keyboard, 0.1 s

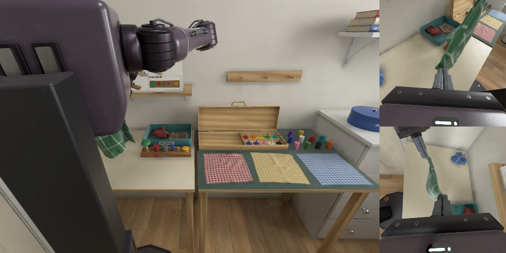R -366 313 802, -50 82 27, 1 -31 95, 2. L -572 424 767, 63 65 42, 58 -4 -82, 2. Base. Camera 1482, -1 48 88, 100 2 0

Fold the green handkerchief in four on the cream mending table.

R> d1 r5 w2 j1 x2 L> d4 f2 i1 e2 l2 z3
